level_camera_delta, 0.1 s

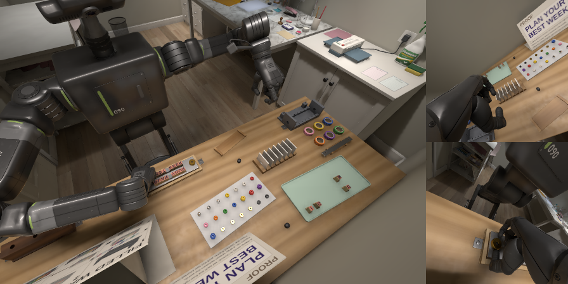R -254 675 291, -1 100 4, -25 -4 97, 18, tips 14 23 107, 17 69 108, 6 44 67, -10 42 59, -22 41 54. L 173 454 520, 0 100 -1, -55 0 84, 17, tips 17 -24 107, 17 -69 107, 6 -44 74, -10 -40 66, -21 -39 59. Base. Camera 694, 0 81 59, 100 0 0

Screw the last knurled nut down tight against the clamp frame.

R501500499500496500499t503501500i500500500m500500506r500497504l500500503 L500500500500500500501t499500500i500500500m500500500r500500499l500500500 B500500500
